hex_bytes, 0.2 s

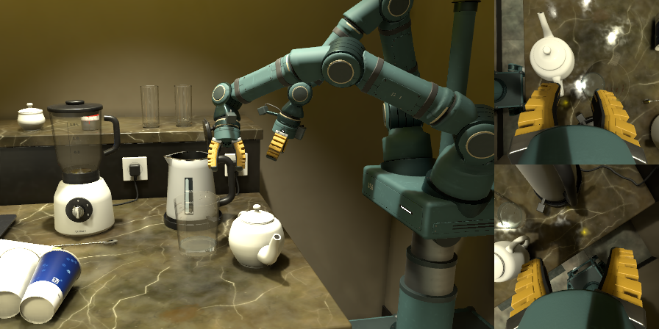R 86 311 1362, -33 94 9, 26 0 97, 77. L -52 308 1200, 0 86 -51, -100 1 1, 47. Camera 533, 0 25 97, 100 -1 0

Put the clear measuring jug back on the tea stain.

80180180080080080020D7548B490E7E58038087B6
